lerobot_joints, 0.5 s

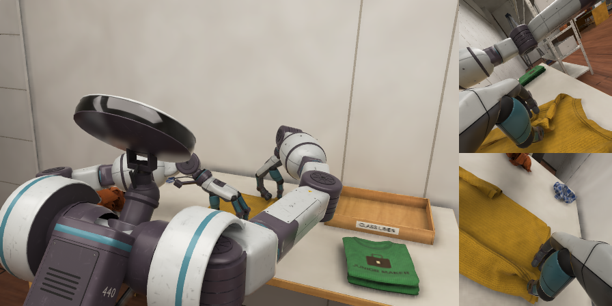R joints 127 15 -79 47 96 -80 -53, 980 -55 840, 5 -28 -96, 14 95 -27, 31, tips 22 32 153, 30 84 155, 6 84 155. L joints 113 47 -73 112 108 -52 -32, 669 -11 845, 1 -28 -96, -3 96 -28, 31, tips 21 -32 153, 30 -84 155, 6 -84 154. Torso joints 234. Base. Camera -501 -500 1487, 88 38 -30, 40 -91 3
{"right_j1.pos": 127.3, "right_j2.pos": 15.3, "right_j3.pos": -79.2, "right_j4.pos": 47.2, "right_j5.pos": 95.9, "right_j6.pos": -80.0, "right_j7.pos": -53.1, "right_grip.pos": 26, "right_thumb_x.pos": 21.6, "right_thumb_y.pos": 31.8, "right_thumb_z.pos": 153.1, "right_index_x.pos": 29.9, "right_index_y.pos": 83.6, "right_index_z.pos": 154.6, "right_middle_x.pos": 5.9, "right_middle_y.pos": 83.7, "right_middle_z.pos": 154.5, "left_j1.pos": 113.2, "left_j2.pos": 46.5, "left_j3.pos": -72.7, "left_j4.pos": 111.8, "left_j5.pos": 107.7, "left_j6.pos": -51.9, "left_j7.pos": -32.0, "left_grip.pos": 26, "left_thumb_x.pos": 21.4, "left_thumb_y.pos": -32.2, "left_thumb_z.pos": 153.0, "left_index_x.pos": 30.1, "left_index_y.pos": -83.8, "left_index_z.pos": 154.5, "left_middle_x.pos": 5.7, "left_middle_y.pos": -83.5, "left_middle_z.pos": 154.3, "t1.pos": 234.0, "forward.pos": 0.0, "left.pos": 0.0, "turn_left.pos": 0.0}

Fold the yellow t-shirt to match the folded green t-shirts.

{"right_j1.pos": 124.8, "right_j2.pos": 17.2, "right_j3.pos": -75.1, "right_j4.pos": 49.3, "right_j5.pos": 98.6, "right_j6.pos": -76.4, "right_j7.pos": -54.4, "right_grip.pos": 26, "right_thumb_x.pos": 21.5, "right_thumb_y.pos": 32.2, "right_thumb_z.pos": 153.7, "right_index_x.pos": 29.9, "right_index_y.pos": 83.4, "right_index_z.pos": 154.6, "right_middle_x.pos": 5.9, "right_middle_y.pos": 84.5, "right_middle_z.pos": 154.7, "left_j1.pos": 115.4, "left_j2.pos": 46.7, "left_j3.pos": -73.5, "left_j4.pos": 111.5, "left_j5.pos": 106.6, "left_j6.pos": -55.6, "left_j7.pos": -30.4, "left_grip.pos": 26, "left_thumb_x.pos": 21.2, "left_thumb_y.pos": -31.6, "left_thumb_z.pos": 152.9, "left_index_x.pos": 30.1, "left_index_y.pos": -83.6, "left_index_z.pos": 154.5, "left_middle_x.pos": 5.8, "left_middle_y.pos": -83.9, "left_middle_z.pos": 153.9, "t1.pos": 234.0, "forward.pos": 0.1, "left.pos": 0.0, "turn_left.pos": 0.0}
